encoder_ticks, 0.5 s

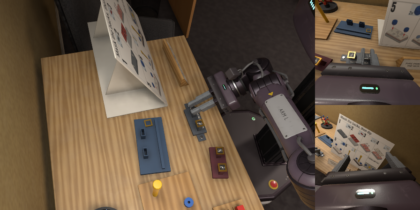R joints -27 65 54 140 -57 -2 -110, 467 -262 1169, 80 44 -41, 58 -73 36, 110. L joints 73 39 -121 129 4 -95 -65, 431 105 907, 82 16 -55, 19 -98 0, 16. Torso joints 738. Base. Camera 626 519 1607, -10 -52 -85, -99 9 7
1742,2782,2664,3641,1399,2025,801,110,2884,2497,677,3516,2098,963,1309,16,738,0,0,2048

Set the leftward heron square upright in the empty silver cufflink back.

1742,2782,2664,3641,1399,2025,801,110,2883,2504,679,3518,2099,969,1306,22,738,0,0,2048
